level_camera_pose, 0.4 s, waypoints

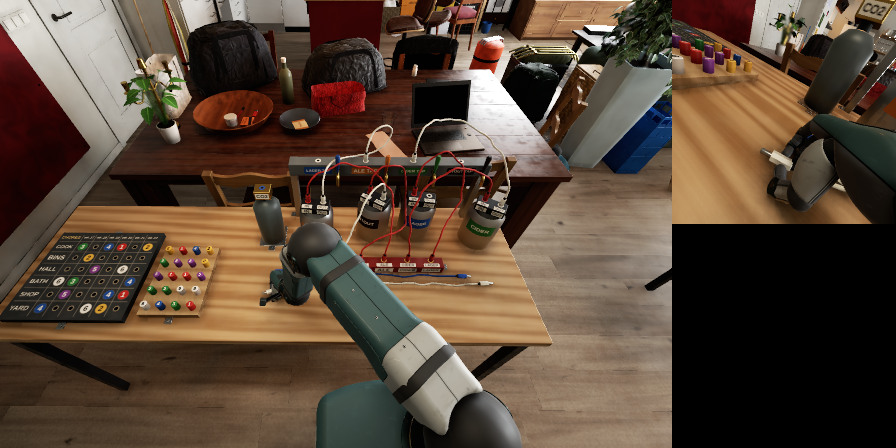R -223 952 506, -34 94 -5, -24 -4 97, 5, tips 18 32 107, 18 60 109, 7 44 74. Base. Camera 949, 0 76 65, 100 0 0
R444738376466594495476496597005t500500500i500500500m500500500 B500500500

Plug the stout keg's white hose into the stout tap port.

R444737376464593496476496597000t502517491i503483490m500500495
